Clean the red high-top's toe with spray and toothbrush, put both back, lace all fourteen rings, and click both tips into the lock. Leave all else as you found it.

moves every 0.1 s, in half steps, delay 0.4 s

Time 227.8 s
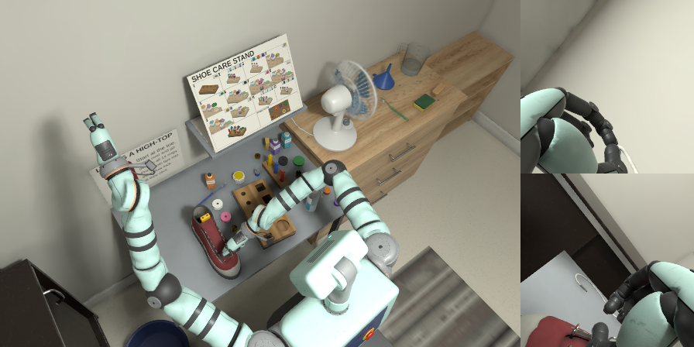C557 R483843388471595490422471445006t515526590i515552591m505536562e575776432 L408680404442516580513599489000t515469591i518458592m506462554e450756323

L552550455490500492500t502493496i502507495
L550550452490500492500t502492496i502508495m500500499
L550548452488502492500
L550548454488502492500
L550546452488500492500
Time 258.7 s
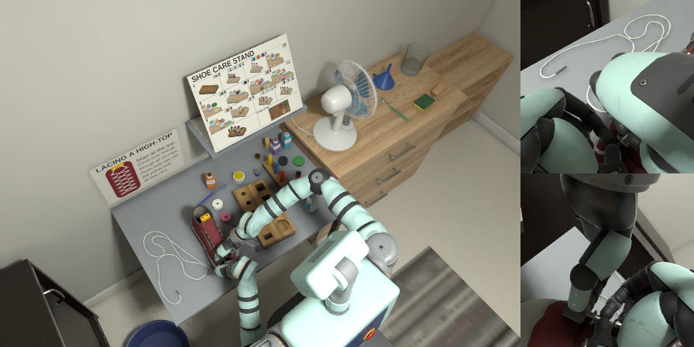C557 R476855388484599496415484449000t514531590i516544591m505536559e564780426 L478857384508581558590469531000t515469590i516457592m505463555e509856302

Lt500502500i500498500
Ri500499500 Lt500503500i500497500
Lt500505500i499493500m500500502
Lt500505500i499492500m500501504
Lt500502500m500500505
Lm500500505
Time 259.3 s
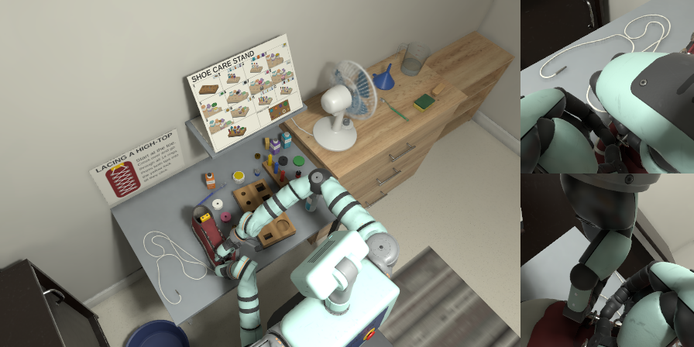C557 R476855388484599496415484449000t514532590i516544591m505537557e564780426 L478857384508581558590469531000t515470590i516456592m505463555e509856302

hold
R510500490504502501500 L504500497500500502500m500500502
R515502485515502505500t501501500i501498499m500500501e495512497 L505500495508498509500m500500501
R511500486527502511500e502526502 L507500493517494515500m500500501
R508498490530502517500e511546504 L506500491522492518500
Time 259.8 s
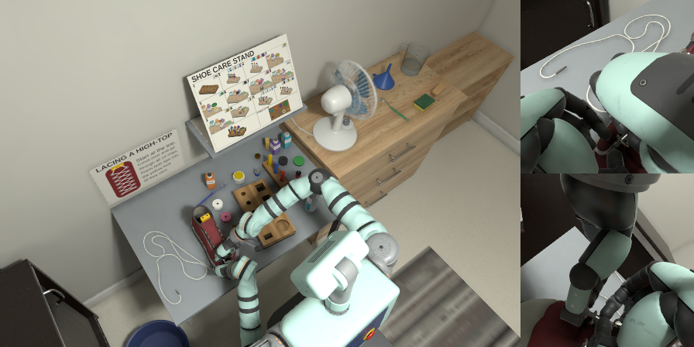C557 R476855388484599496415484449000t514532590i516544591m505536557e564780426 L478857384508581558590469531006t515474590i515447592m505463560e509856302

R507496495532502516500e506542499 L508498490522492518500
R504496497529502515500i500498499e499530494 L510498488517494515500
R504496497525502513500t500502499 L513498481512496510500
R504494497525502512500 L514496479510498508500
R504496497522502510500 L512498479510498508500
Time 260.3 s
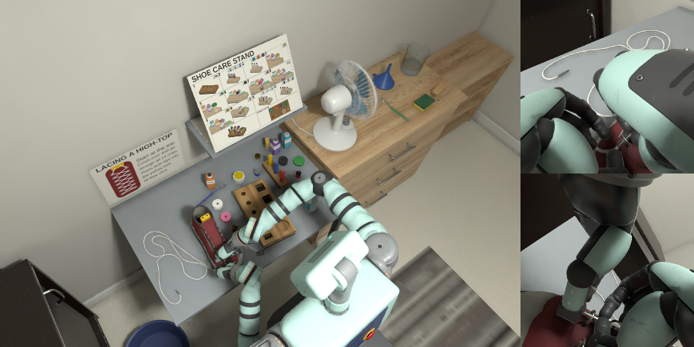C557 R476854388475596512416485448000t515532590i517544591m505536557e567786427 L479856383498575566591474532006t515474590i515447592m505463562e505857295

R502498498513502506500 L510498488
L505502495
R504502497
hold
hold
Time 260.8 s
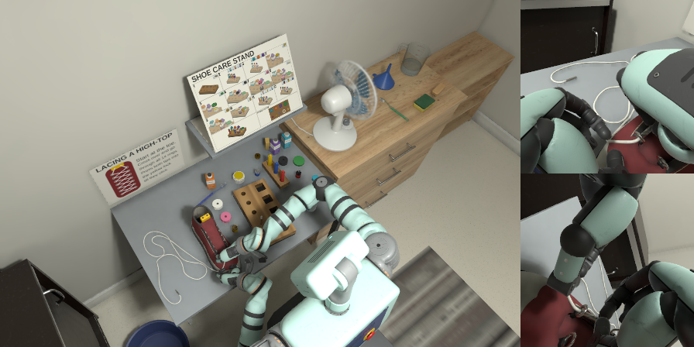C557 R475851390464587535416487447000t515532590i516544591m505536557e569794427 L481855379487565575592480533006t515474590i515447592m505463562e502857286

hold
R505502495
hold
hold
R511488502
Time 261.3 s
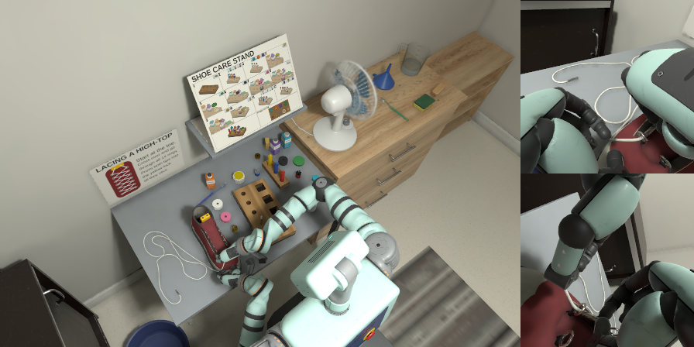C557 R475851390464586537416488447000t515532590i516544591m505536557e569794427 L481855379487564575592480533006t515474590i515447592m505463562e502857286

R516476509
R510480510
R500490510502500502500 L504500497
R494492509509500504500 L505494495e484496521
R495492507514502508500 L505488495500502502500
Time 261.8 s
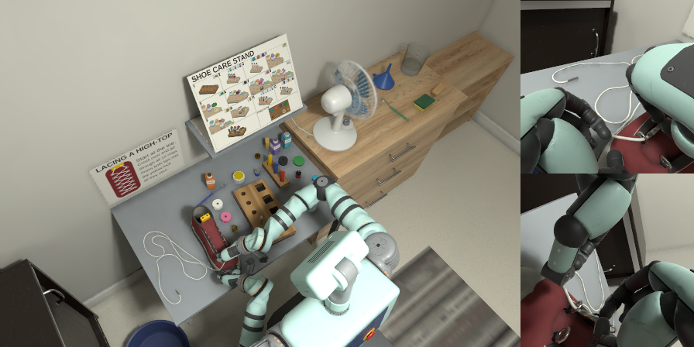C557 R476849391464586537416488447000t515532590i516544591m505536557e570793427 L481855379487564575592480533006t515474590i515447592m505463562e502857286

R500494502500508510500 L502486498493512507500
R506498497484516513500 L500488502486524513500e467492519
R509502496476518515500 L499490504485528515500e467492517
R509502496476518515500 L499490504487528517500e468492514
R507502497476518515500 L499490506487530517500e469492516
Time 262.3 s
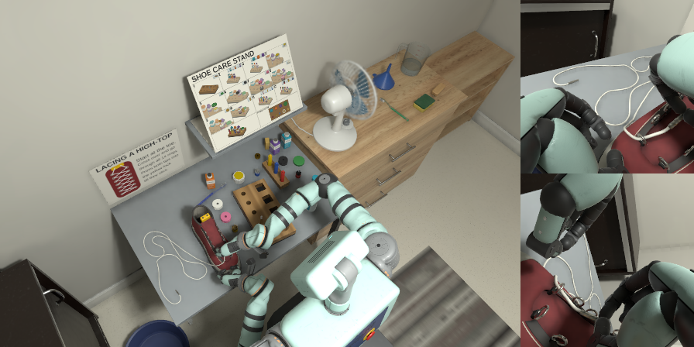C557 R475845394461582542416487447000t515532590i516544591m505536557e571791429 L482853378488565575593481531006t515474590i515447592m505463562e502857286

R507502497474518515500 L499492504485530515500
R507502497475520517500i500497498 L499492504485528515500
R509502496477520517500m500500499 L499490504485528515500
R509500496476518515500t500503499e517542484 L501490504485530515500
R507500497476518515500i501496498m500501498e515538483 L501490504485530515500
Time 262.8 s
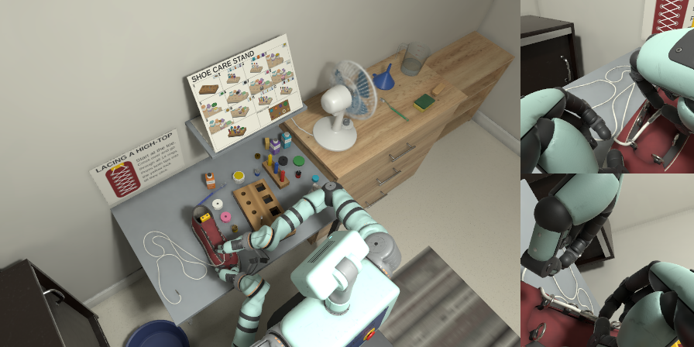C557 R477845394455584530412465468000t515532590i516544591m505536557e578804428 L481850380497574567600498506006t515474590i515447592m505463562e496856286

R507502495476518515500t500502499i500498498 L499490506487528515500
R507502495476518515500t500503499i500497498 L499490506487528515500e439468522
R507502497475520517500 L499492506487526515500e441468522
R508504498475520517500 L499492506488524512500e449470522
R507506497475518517500t501504498i501496498 L500492508488522511500e454470523
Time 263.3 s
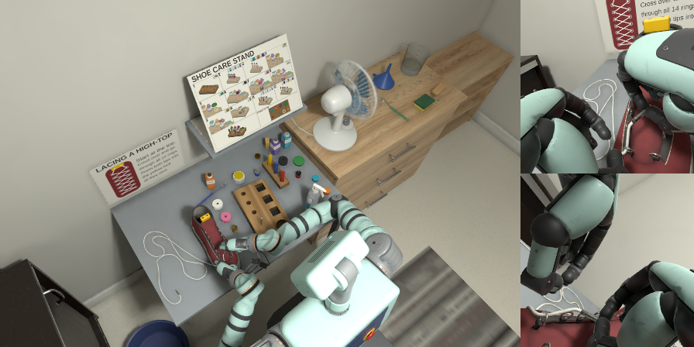C557 R478844394448583519415448494000t515531591i516544591m505537556e586819424 L480847381503583555597512478006t515474590i515447592m505463562e485852287

R507506497474520515500m500500499 L500494508490520510500
R507506497476520515500t500504498 L500494508490520510500
R507506497477520517500 L498492509490520512500
R507504497475520517500 L498492509490520512500
R507506497474520515500e500528459 L500494508490520510500
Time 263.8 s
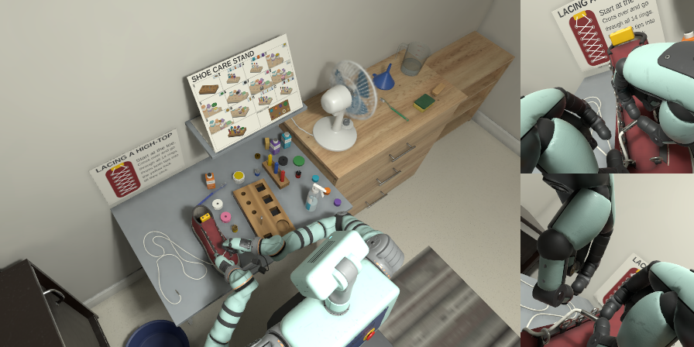C557 R479845393438578509425438524000t515531591i516544591m505537555e592834414 L479845383503590544587519455006t515474590i515447592m505463562e474846290

R507506497474520515500 L500494508490520510500
R508506498475520517500t500503499i500498499 L500492508488520511500
R507506497475520517500t500502499m500500501 L500492508488520511500
R507504497478518514500t500503499 L501494506490520510500
R506504497487510509500i500497498 L502496502
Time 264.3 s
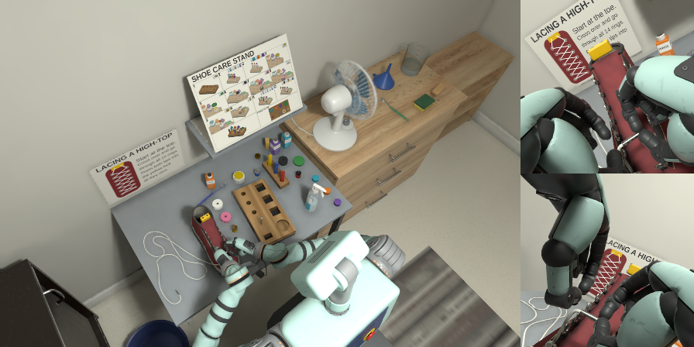C557 R480845393429570503442438552000t515531591i516543591m505537554e597846399 L478843386501594535574522437006t515474590i515447592m505463562e466840293

R504504497496504503500t500502499i500498499m500500501
L504500499
Rm500500502
hold
hold
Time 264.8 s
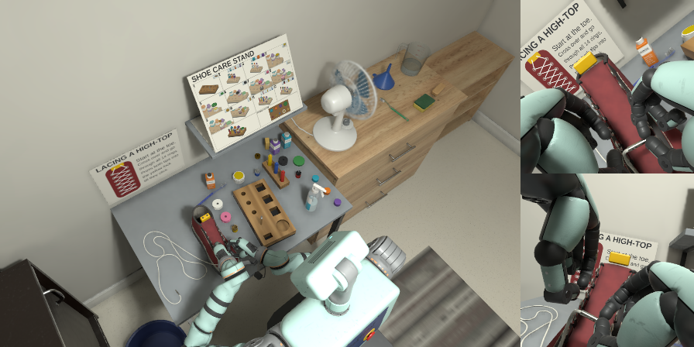C557 R481846393421561502458444571000t515532591i516544592m505537555e599853385 L477841387498596527562522425006t515474590i515447592m505463562e460834296

R502500498 L506500499
L508500498
R502500498
hold
hold
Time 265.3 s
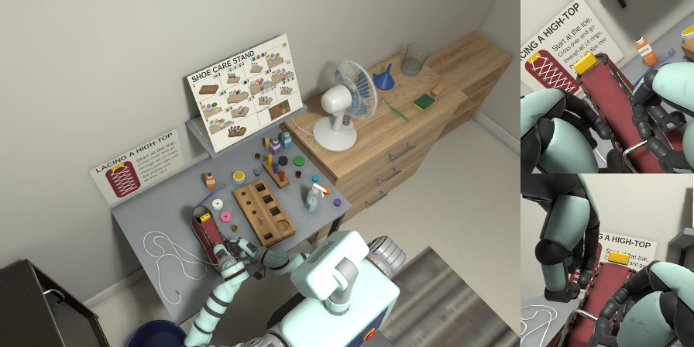C557 R481846393421561502458444571000t515532591i516544592m505537557e599853384 L477841388499596527563522425006t515474590i515447592m505463562e460834296

hold
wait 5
L504508501504508497500
L505518505507512493500
R501502496 L503520506505508493500
L505518503e491490504
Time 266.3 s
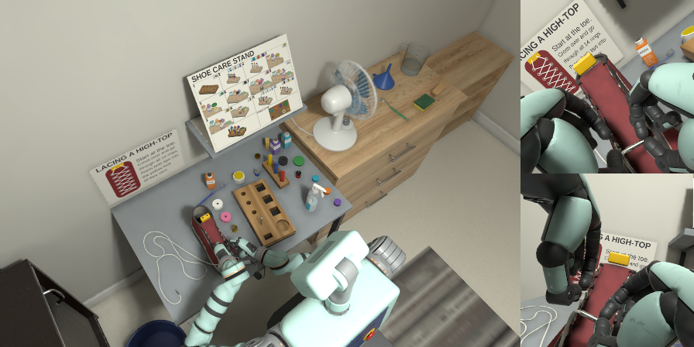C557 R481846393421561502458443571000t515532591i516544592m505537557e599853384 L477841388499596527563522425006t515474590i515447592m505463562e461835296

L504512501
L504504499
hold
hold
Lt500496500i500505500
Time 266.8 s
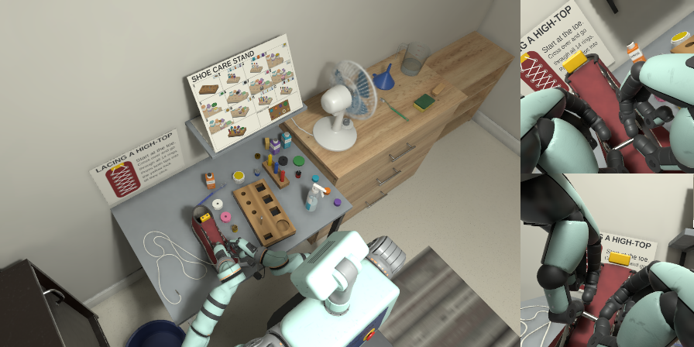C557 R481846393421561502458443571000t515532591i516544592m505537557e598853384 L477845389504595530559522422006t515474590i515447592m505463562e459833293

hold
Lt500496500i500506500
Lt500497500i501506500
Li501506499
Lt500497500i501505499
Lt500497500
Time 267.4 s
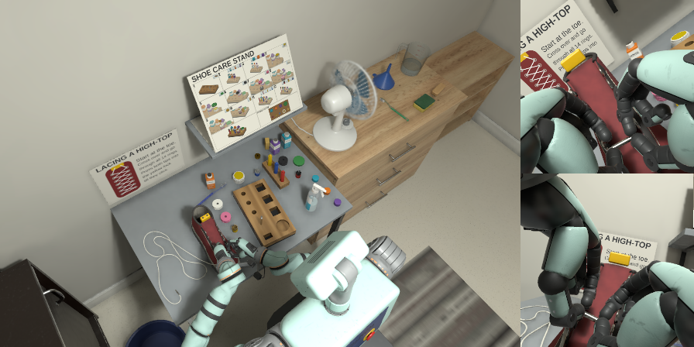C557 R481846393421561502458443571000t515532591i516544592m505537557e598853384 L477845389504595530559522422002t515471590i515450592m505463562e459833292

Lt500500499i500501499
Lt500498498i500503498m500500499
Lt500497497i500504497m500500497
Li501504498
Lm500500497
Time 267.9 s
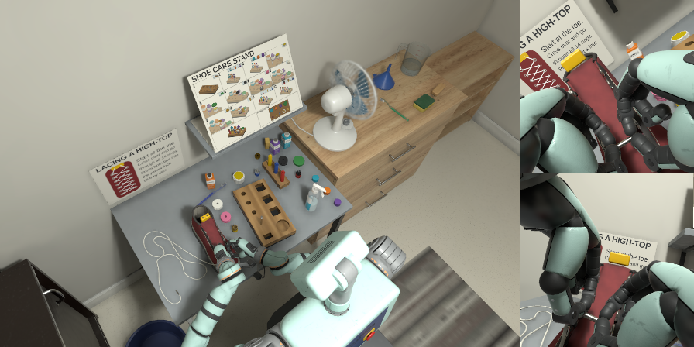C557 R481846393421561502458443571000t515532591i516544592m505537557e598853384 L477845389504595530559522422000t515469591i516456592m505463562e459833292

Lm500500497
hold
Lm500500497
Lt500498500i500502499m500500499
Lt500500501i500500499m500500501
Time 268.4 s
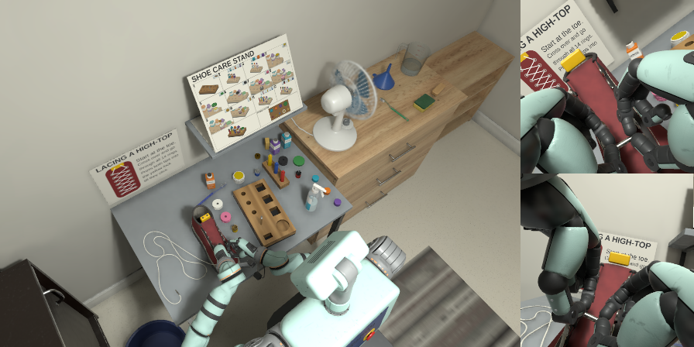C557 R481846393421561502458443571000t515532591i516544592m505537557e598853384 L477845389504595530559522422000t515469590i516456592m505463559e459833292

Lt500501500i500499500m500500502
Lt500502500i500498500
Lt500503500i500497501
Lt500507500i499491500m500500502
Lt500505500m500500503
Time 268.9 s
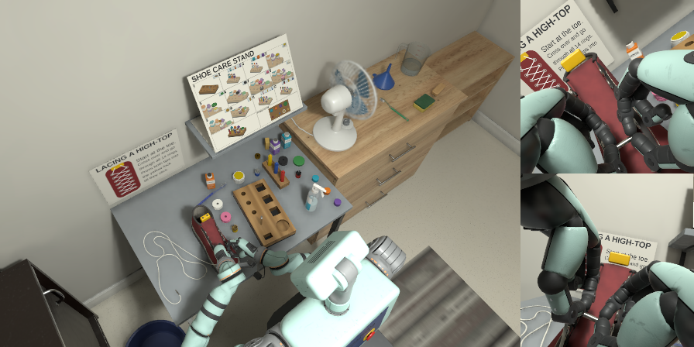C557 R481846393421561502458443571000t515532591i516544592m505537557e598853384 L477845389504595530559522422000t514469590i516456592m505463556e459833292

Lt500502500m500500503
Li499498500m500500503
hold
L506500499
L509502502
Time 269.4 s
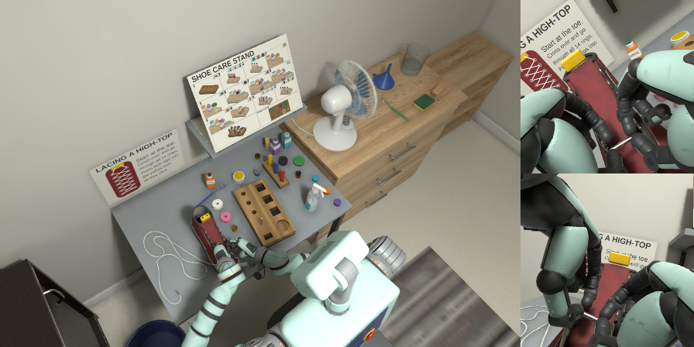C557 R481846393421561502458443571000t515532591i516544592m505537557e598853384 L477845389504595530559522422006t514474590i516449592m505463559e459833292

L509502502
hold
hold
hold
Lt500495500i500505500
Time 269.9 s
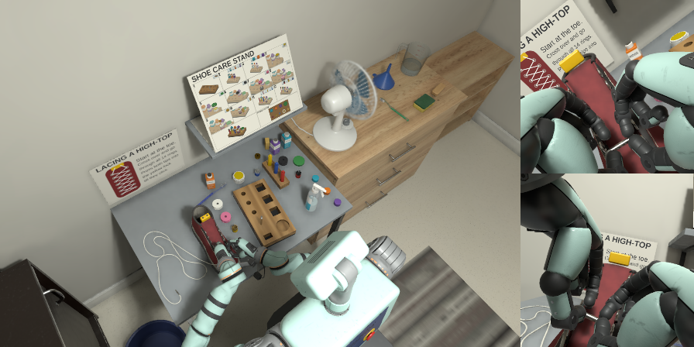C557 R481846393421561502458443571000t515532591i516544592m505537557e598853384 L478845390504595530559522422006t514474590i515447592m505463562e459834293

hold
Li500505500
Li501505500
Lt501498500i501505500
Li501505499
Lt500497500i500504499
Ri501497498 Lt500501500i500501500
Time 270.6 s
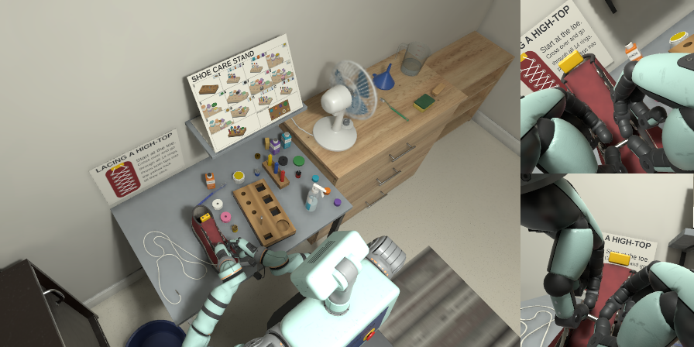C557 R481846393421561502458443571000t515532591i516544592m505537557e598853384 L478845390504595530559522422000t514470590i515451592m505463562e459834293

Lt500498498i500503498m500500499
Lt501497497i501504497m500500497
hold
Lt501495498i501504498m500500497
Lt500495498m500500497
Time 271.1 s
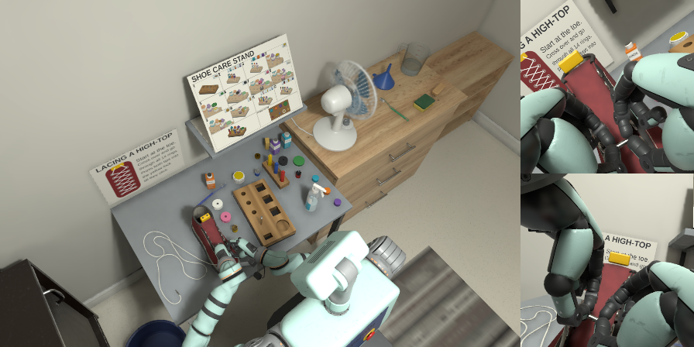C557 R481846393421561502458443571000t515532591i516544592m505537557e598853384 L478845390504595530559522422000t515469591i516456592m505463562e459834293

hold
hold
Rt500501500i500498499 Lm500500497
Rt500501500i500500501
Rt500499500i500501500
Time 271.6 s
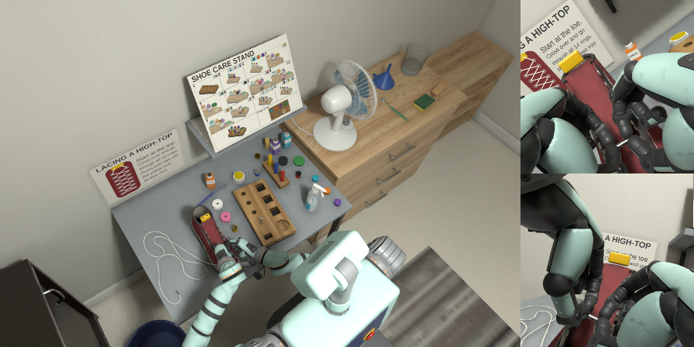C557 R481846393421561502458443571000t515532591i516544592m505537557e598853384 L478845390504595530559522422000t515469590i516456592m505463558e459834293

Rt500498500i500502500
Rt500497500i500503500
Rt500496500i500504500
Rt500495500i499508500m500500502
Rt500497500m500499504
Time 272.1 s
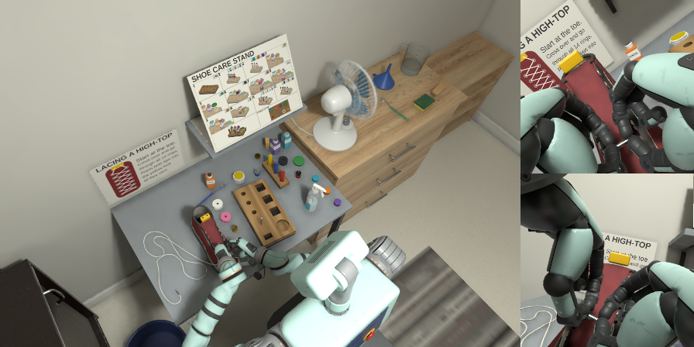C557 R481846393421561502458443571000t515531591i516544592m505537557e598853384 L478845390504595530559522422000t515469591i516456592m505463555e459834293

hold
Rm500500503
R507506503501498504500i499500500 L502506500496498499500
R513516514500494508500m500500501 L501514504489494498500
R516522521498492513500e517490533 L497522507483490495500
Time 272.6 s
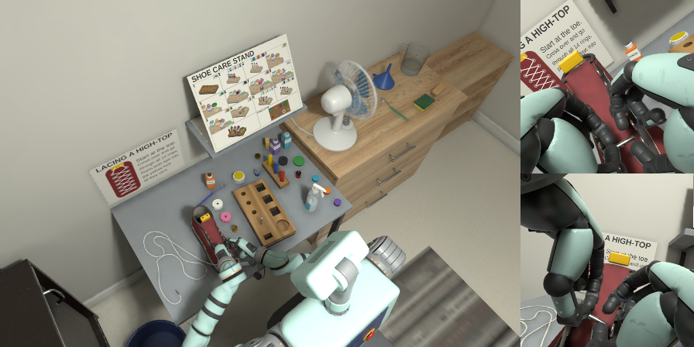C557 R481846393421561502458443571006t515526591i516552592m505537560e598853384 L478845390504595530559522422000t515469591i516456592m505463554e459834293

R514526522500490518500e515492524 L494528511474486493500
R509524515501490514500 L496524509478488492500
R505514505 L500512502
R502504498500498502500
L503500495498500500500
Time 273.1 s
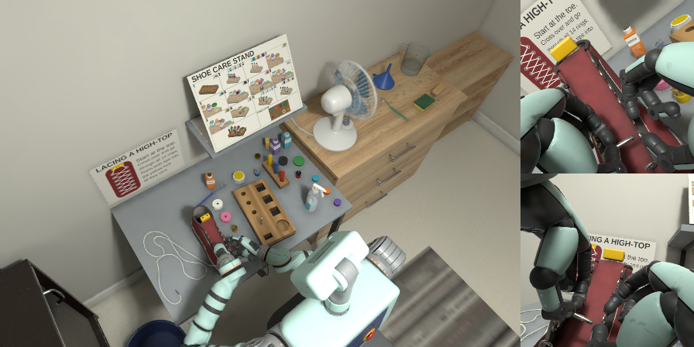C557 R483849396417555498459441569007t515526591i515553592m505537562e603853386 L477849391506598521564512424000t515469590i516456592m505463554e460834297

hold
hold
hold
L506500499507502507500
R504500497498500498500 L506498499515504515500
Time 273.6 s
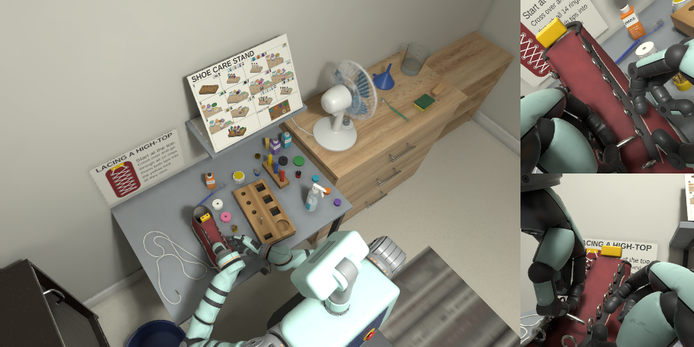C557 R483851397414551495459439568007t515526591i515553592m505537562e606853387 L476852392508599513567505426000t514469590i516456592m505463554e462835301

L506498497516504517500
R502502498498498498500 L506500499513504516500
R498504498497498496500 L507502503508504511500
R498506500 L509504504503502504500
R498508498498500498500 L511504506
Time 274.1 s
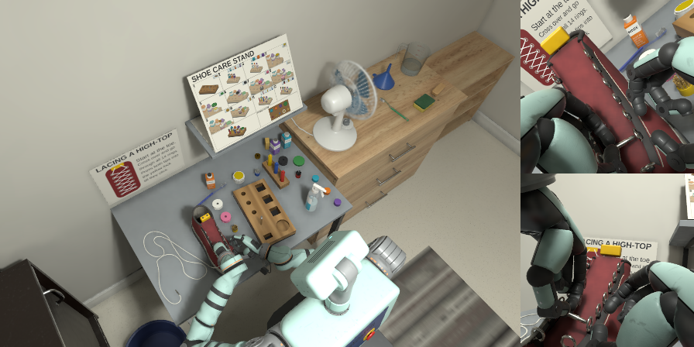C557 R483851398415552494459440569007t515526591i515553592m505537562e606853387 L476851392501598520565515426000t514469590i516456592m505463554e462835300

R496508499 L513504506
R496508499 L513504506
R498506498500498498500 L513504504
R500504498 L509502502
hold
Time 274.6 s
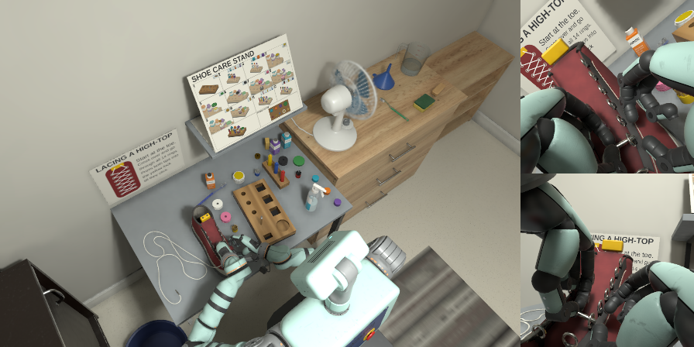C557 R482852398416553493458442570007t515526591i515553592m505536562e605852388 L478852394496597525563522425000t514469590i516456592m505463554e463836299

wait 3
Rt500502500i500497500
Rt500505500i501495500
Ri501495500
Ri501495500
Rt500502500i500495500
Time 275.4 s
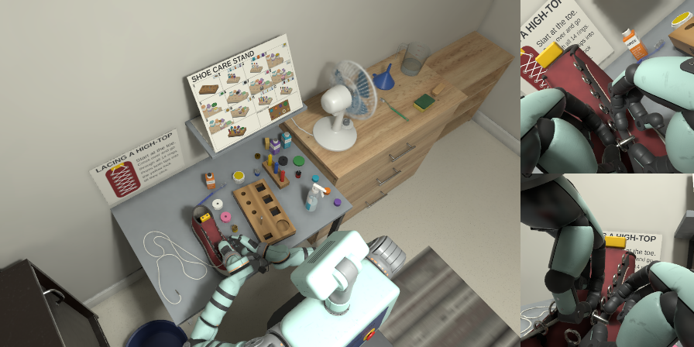C557 R481853398416554492456443569007t515526591i515553592m505536562e604852389 L479852395496597525563522425000t514469590i516456592m505463554e464837301

Rt500503499i500495499
Rt500504499i500496499
Rt500500499i500499499
Rt501502498i501497498m500500499
Rm500500497
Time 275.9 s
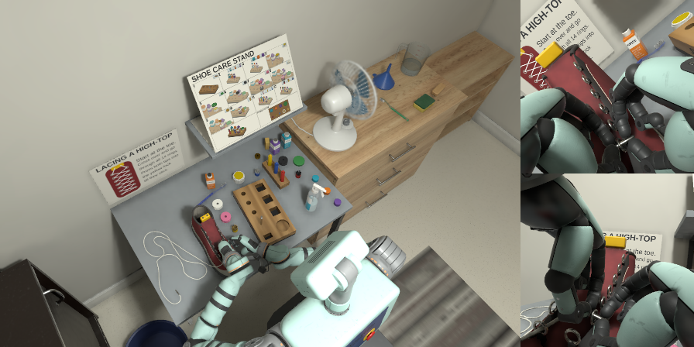C557 R481853398416554492456443569000t515531591i516546592m505536562e604852389 L479852395496597525563522425000t514469590i516456592m505463554e464837301

Rt500503499
Rt500501499i500498499m500500497
Rm500500498
Rm500500498
hold
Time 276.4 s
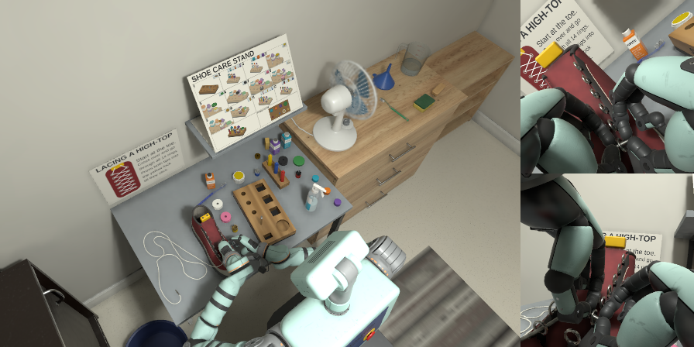C557 R481853398416554492456443569000t515532590i516544591m505537560e604852389 L479852395496597525563522425000t514469590i516456592m505463554e464837301

Lt501496498i500503499
Lt500499500i500501500
Lt500501500i500499500
Lt500502500i500498500
Lt500503500i500497500
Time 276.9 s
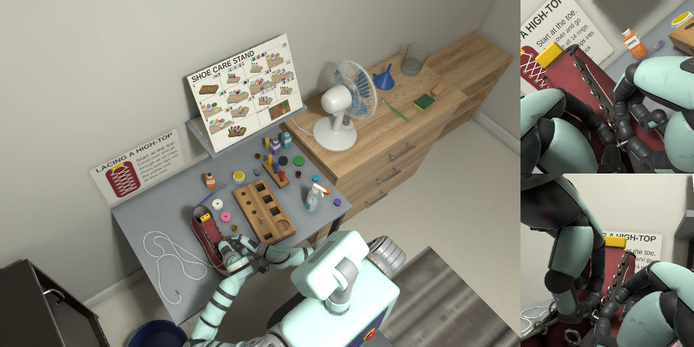C557 R481853398416554492456443569000t515531590i516544591m505537557e604852389 L479852395496597525563522425000t514469590i516456592m505463554e464837301

Lt500503500i500497500
Lt500506500i499493500m500500502
Lt500503500m500500505
Lm500500505
Lm500500505
